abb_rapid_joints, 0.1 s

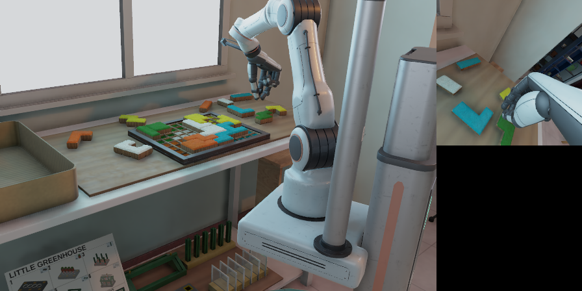R joints 41 22 87 -58 71 62, 479 -505 104, 0 0 -100, -27 -96 0, 0, tips 22 57 177, 34 75 178, 9 77 178, -14 57 94, -31 56 84. Torso joints 360. Base. Camera -276 1069 570, 47 -80 -37, -85 -52 4
MoveAbsJ [40.5,22.3,86.7,-58.4,70.6,62.1], vmax, fine, tool0;
g_MoveTo 0.0;
Set_thumb [21.7,57.4,176.6];
Set_index [33.8,75.1,178.4];
Set_middle [8.6,76.5,177.9];
Set_ring [-14.0,57.2,93.7];
Set_little [-30.6,55.6,84.4];
Set_torso [360.3];
Set_base [0.0,0.0,0.0];

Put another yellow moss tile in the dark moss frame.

MoveAbsJ [41.1,23.0,85.7,-58.7,71.6,62.3], vmax, fine, tool0;
g_MoveTo 25.7;
Set_thumb [21.6,40.2,176.6];
Set_index [33.2,89.3,178.4];
Set_middle [8.6,92.3,177.8];
Set_ring [-14.3,57.2,93.4];
Set_little [-30.3,55.6,84.4];
